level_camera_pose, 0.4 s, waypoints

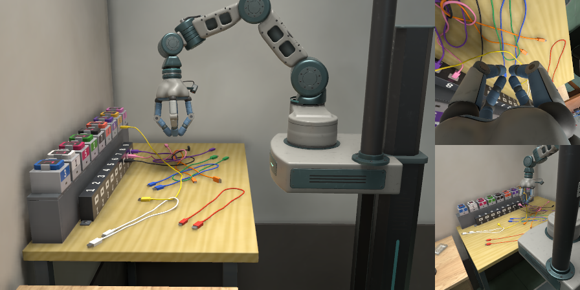R -132 339 1366, 5 97 -25, 6 -25 -96, 14, tips 0 -17 157, 17 0 157, 0 17 158, -17 0 157. Base. Camera 479, 0 27 96, 100 0 0
R467585591505597475506475404014t500500500i500500500m500500500r500500500 B500500500

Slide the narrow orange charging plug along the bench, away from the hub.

R472590586507599488549486414014
